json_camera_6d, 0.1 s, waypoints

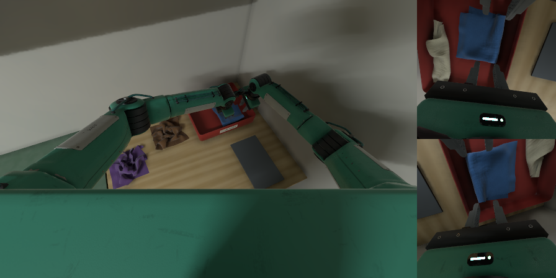R 191 -176 900, -15 29 95, -37 -90 22, 30. L 90 -141 882, 11 19 98, 38 90 -22, 30. Base. Head 0 60. Camera 814, 0 -50 -87
{"right": {"position": [0.191, -0.176, 0.900], "rotation": [-0.917, 0.319, -0.240, -0.371, -0.903, 0.219], "gripper": 0.030}, "left": {"position": [0.090, -0.141, 0.882], "rotation": [0.919, -0.394, -0.021, 0.380, 0.898, -0.220], "gripper": 0.030}, "base": [0.000, 0.000, 0.000], "head": [-0.001, 1.046]}

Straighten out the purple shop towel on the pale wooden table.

{"right": {"position": [0.189, -0.179, 0.898], "rotation": [-0.917, 0.319, -0.239, -0.371, -0.903, 0.216], "gripper": 0.030}, "left": {"position": [0.088, -0.143, 0.880], "rotation": [0.921, -0.390, -0.016, 0.378, 0.900, -0.216], "gripper": 0.030}, "base": [0.001, 0.000, -0.001], "head": [0.001, 1.046]}
